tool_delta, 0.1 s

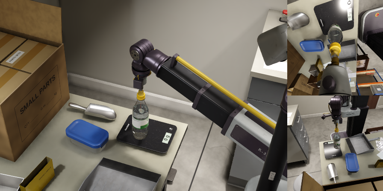R 14 1041 1235, 0 100 0, 94 0 -34, 0. Camera 1306, 1 65 76, 100 -2 0

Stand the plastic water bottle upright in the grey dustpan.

R448503493500500500500
